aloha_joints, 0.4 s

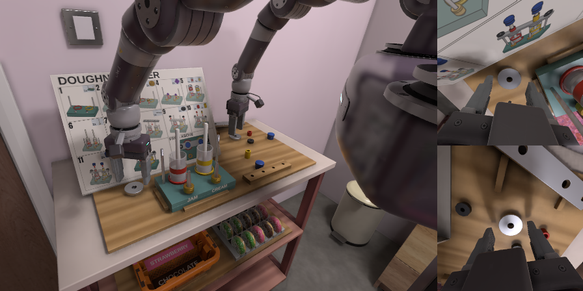R joints 25 80 11 60 1 29 -27, 495 -388 56, 0 1 -100, 3 -100 -1, 62. L joints -14 87 16 32 0 45 -49, 569 65 59, 0 0 -100, -89 -45 0, 62. Torso joints 889. Base. Camera 148 371 438, 42 -76 -49, -85 -52 7
[-0.239, 1.521, 0.273, 0.567, -0.002, 0.781, -0.860, 0.66, 0.433, 1.398, 0.193, 1.046, 0.014, 0.504, -0.479, 0.66, 0.889, 0.000, 0.000, 0.000]

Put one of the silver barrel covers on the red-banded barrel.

[-0.235, 1.562, 0.257, 0.542, 0.002, 0.774, -0.858, 0.66, 0.432, 1.399, 0.193, 1.045, 0.013, 0.504, -0.478, 0.66, 0.889, 0.000, 0.000, 0.000]
